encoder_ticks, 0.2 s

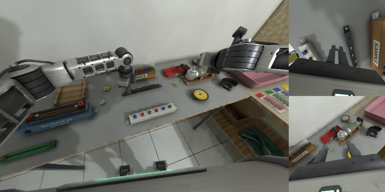R joints 113 73 -120 133 33 -73 -89, 476 -329 262, 77 -27 -57, -33 -95 0, 60. L joints 76 15 -88 76 75 -86 -48, 493 45 95, 2 3 -100, 94 -33 1, 11. Torso joints 430. Base. Head -6 52. Camera 115 -8 516, 61 -6 -79, -10 -99 0
3335,2884,679,3560,2422,1214,1037,60,2911,2220,1047,2913,2904,1070,1500,11,430,0,0,2048,1981,2640

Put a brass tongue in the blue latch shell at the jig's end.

3335,2884,679,3560,2422,1214,1037,60,2884,2237,1075,2994,2887,1033,1850,0,430,0,0,2048,1980,2640
